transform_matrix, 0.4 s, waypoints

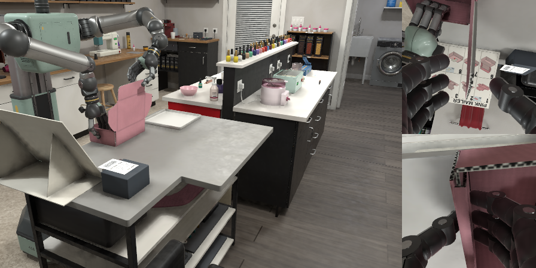R 490 -153 43, 17 0 -99, 0 100 0, 4, tips 0 -13 144, 23 8 146, 0 9 146, -23 9 146. L 599 1 265, -7 -71 -70, 100 1 -10, 43, tips 0 31 145, 23 -29 147, 0 -29 147, -23 -29 147. Base. Camera 1508 -1204 588, -41 84 -36, 90 44 1
right matrix: -0.985 -0.004 0.170 0.490 -0.004 1.000 0.003 -0.153 -0.170 0.002 -0.985 0.043; gripper: 0.004; thumb: 0.000 -0.013 0.144; index: 0.023 0.008 0.146; middle: 0.000 0.009 0.146; ring: -0.023 0.009 0.146
left matrix: -0.074 0.995 -0.066 0.599 0.701 0.005 -0.713 0.001 -0.709 -0.099 -0.698 0.265; gripper: 0.043; thumb: 0.000 0.031 0.145; index: 0.023 -0.029 0.147; middle: 0.000 -0.029 0.147; ring: -0.023 -0.029 0.147
base: 0.000 0.000 0.000

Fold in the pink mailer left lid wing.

right matrix: -0.986 -0.005 0.166 0.489 -0.005 1.000 0.002 -0.153 -0.166 0.001 -0.986 0.036; gripper: 0.000; thumb: 0.000 0.008 0.134; index: 0.023 -0.002 0.142; middle: 0.000 -0.002 0.142; ring: -0.023 -0.001 0.142
left matrix: -0.078 0.995 -0.069 0.599 0.706 0.006 -0.708 -0.013 -0.704 -0.104 -0.703 0.244; gripper: 0.030; thumb: 0.000 0.025 0.145; index: 0.023 -0.023 0.146; middle: 0.000 -0.023 0.146; ring: -0.023 -0.021 0.147
